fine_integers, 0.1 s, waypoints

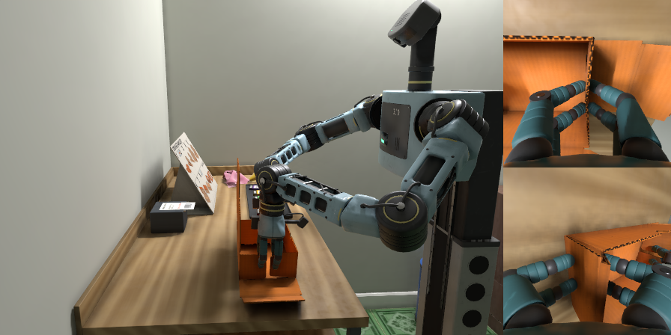R 459 -24 28, -2 54 -84, -3 84 54, 26, tips 19 -22 108, 19 21 108, -19 21 108, -19 -21 107. L 485 177 45, 7 0 -100, -2 100 0, 0, tips 18 6 130, 19 -8 126, -19 -7 126, -19 7 127. Base. Camera 555 1059 490, -3 -98 -22, -100 4 -1
45905,-2433,2848,505,-30034,-8822,2637,1855,-2170,10795,1857,2087,10787,-1857,2077,10781,-1857,-2059,10724,48522,17744,4495,-375,30740,51,0,1809,621,13008,1857,-786,12558,-1857,-671,12552,-1857,732,12702,0,0,0

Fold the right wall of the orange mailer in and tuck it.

45954,-2537,1478,536,-30893,-5338,2237,1856,-2130,10767,1857,1724,10601,-1857,1759,10614,-1857,-1818,10665,48545,17702,4403,-370,30819,39,0,1776,-254,12618,1857,255,12006,-1857,480,11946,-1857,-511,12056,6,52,8
